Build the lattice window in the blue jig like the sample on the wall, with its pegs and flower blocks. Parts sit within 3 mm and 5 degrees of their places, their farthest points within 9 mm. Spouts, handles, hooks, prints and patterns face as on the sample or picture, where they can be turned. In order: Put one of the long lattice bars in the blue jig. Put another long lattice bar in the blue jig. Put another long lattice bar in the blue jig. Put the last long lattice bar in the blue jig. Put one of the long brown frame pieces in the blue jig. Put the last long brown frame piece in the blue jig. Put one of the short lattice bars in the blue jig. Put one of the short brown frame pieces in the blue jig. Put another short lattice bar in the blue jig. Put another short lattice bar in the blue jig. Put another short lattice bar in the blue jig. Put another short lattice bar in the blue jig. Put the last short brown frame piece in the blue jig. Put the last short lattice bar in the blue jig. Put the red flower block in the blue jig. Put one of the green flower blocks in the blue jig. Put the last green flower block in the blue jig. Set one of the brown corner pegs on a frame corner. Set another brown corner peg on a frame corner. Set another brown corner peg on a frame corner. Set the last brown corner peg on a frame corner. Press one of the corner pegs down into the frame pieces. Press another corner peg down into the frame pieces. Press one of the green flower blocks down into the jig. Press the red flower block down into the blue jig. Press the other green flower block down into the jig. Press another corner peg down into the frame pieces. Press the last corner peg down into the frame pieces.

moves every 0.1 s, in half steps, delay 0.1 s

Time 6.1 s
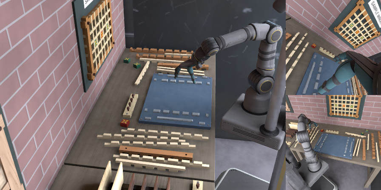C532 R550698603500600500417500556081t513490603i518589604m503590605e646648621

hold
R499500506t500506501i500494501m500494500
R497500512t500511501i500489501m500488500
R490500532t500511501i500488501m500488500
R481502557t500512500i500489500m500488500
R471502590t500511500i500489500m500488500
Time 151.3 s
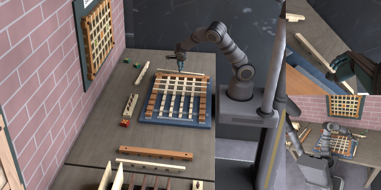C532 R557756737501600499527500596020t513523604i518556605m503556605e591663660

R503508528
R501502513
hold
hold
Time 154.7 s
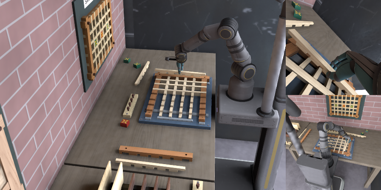C532 R554746708499600500523500597012t513527605i518551605m504551605e605654649

R482500349500494500500
R482500351498494500500
R482502357
R483504370498496500500
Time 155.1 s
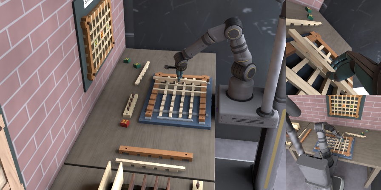C532 R551746681499600501520500598012t513527605i518551605m504551605e610652643

R486514393498496500500
R490524417
R493526447
R496522468500498500500
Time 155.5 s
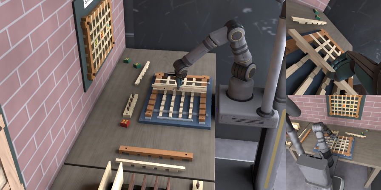C532 R549748665499600500518500598012t513527605i518551605m504551605e609654638

hold
R500508494
hold
R500502500
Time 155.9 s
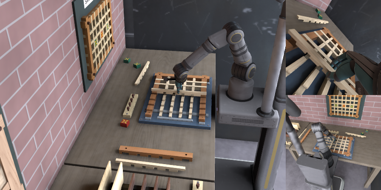C532 R549750662499600500517500599012t513527605i518551605m504551605e608655637

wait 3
R500502502
R498504501500498502500
R497504503500496502500
R497506503500496502500
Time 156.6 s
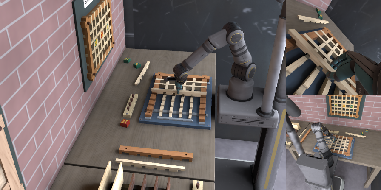C532 R548751662499600500516500599012t513527605i518551605m504551605e608655637

R497506503
R498506501
R498508501
R500512500
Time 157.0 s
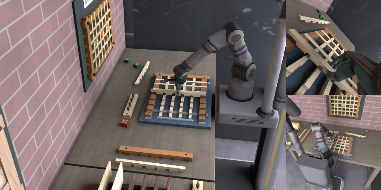C532 R548752662498600500515500599012t513527605i518551605m504551605e608655637

R500512500
R500510500
hold
hold
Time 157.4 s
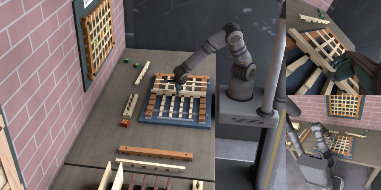C532 R548753662498600500515500599012t513527605i518551605m504551605e607655636

hold
Rt501506499i500497499
R502500500500498500500t503516495i499490497m500495498
Rt504527488i499483493m500491496
R502502500t505533483i499479490m500488494
R502504500i499479490
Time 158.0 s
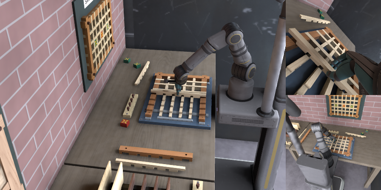C532 R548753662498600500514500599009t513529604i518550605m503551605e607655636

R502508500i499478489m501488494
R502514500
R502518500
R500520500
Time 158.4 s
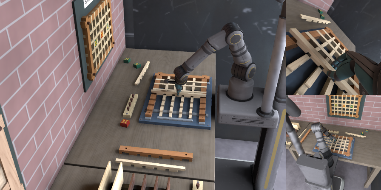C532 R548754662498600500514500599008t513529604i516550605m504550605e607655636

R500522500
R500522500
R501522502
R501524502
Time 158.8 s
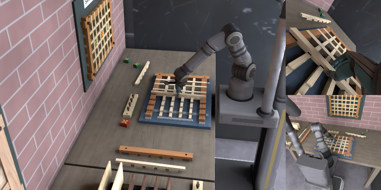C532 R548756662498600500514500599008t513529604i516550605m504550605e606656635

R500524502
R500520502
R498516501
hold
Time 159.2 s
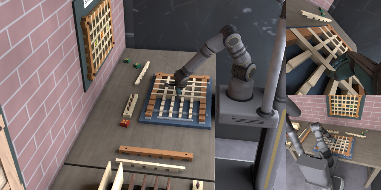C532 R548759662498600500514500599008t513529604i516550605m504550605e604657634

hold
R500512500
R502512500
hold
